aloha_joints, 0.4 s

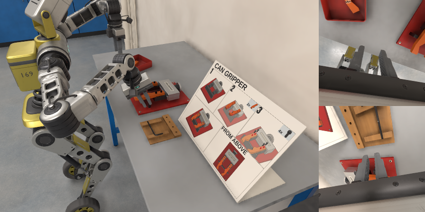R joints 99 92 -86 131 -95 84 134, 365 -351 108, 37 0 -93, -93 7 -37, 13. L joints 108 21 -80 106 -69 100 98, 346 30 187, 0 0 -100, 16 -99 0, 34. Torso joints 351. Base. Camera 142 -1073 657, 29 75 -60, 93 -36 0
[1.888, 0.370, -1.402, 1.856, -1.203, 1.751, 1.706, 0.31, 1.730, 1.599, -1.496, 2.293, -1.658, 1.461, 2.337, 0.12, 0.351, 0.000, 0.000, 0.000]

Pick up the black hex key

[1.888, 0.370, -1.403, 1.855, -1.204, 1.751, 1.706, 0.31, 1.698, 1.905, -1.715, 2.341, -1.852, 1.120, 2.066, 0.12, 0.352, 0.000, 0.000, 0.000]
